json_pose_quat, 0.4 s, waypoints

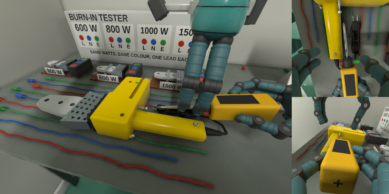R 396 -127 85, -9 98 -15, 97 12 19, 36, tips 0 -28 145, 12 28 145, -12 23 146. L 373 -22 127, -1 0 -100, 99 -10 -1, 74, tips 0 46 146, 12 -44 147, -12 -45 147. Base. Head 14 40. Camera 191 20 247, 75 18 -64, 23 -97 0
{"right": {"position": [0.396, -0.127, 0.085], "rotation": [0.437, -0.455, -0.608, -0.481], "gripper": 0.036, "thumb": [0.000, -0.028, 0.145], "index": [0.012, 0.028, 0.145], "middle": [-0.012, 0.023, 0.146]}, "left": {"position": [0.373, -0.022, 0.127], "rotation": [0.004, -0.742, -0.671, 0.005], "gripper": 0.074, "thumb": [0.000, 0.046, 0.146], "index": [0.012, -0.044, 0.147], "middle": [-0.012, -0.045, 0.147]}, "base": [0.000, 0.000, 0.000], "head": [0.237, 0.697]}

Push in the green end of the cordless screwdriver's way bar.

{"right": {"position": [0.395, -0.127, 0.086], "rotation": [0.438, -0.455, -0.608, -0.482], "gripper": 0.021, "thumb": [0.000, 0.012, 0.127], "index": [0.012, -0.008, 0.130], "middle": [-0.012, -0.011, 0.130]}, "left": {"position": [0.383, -0.073, 0.127], "rotation": [0.003, -0.675, -0.738, 0.005], "gripper": 0.073}}
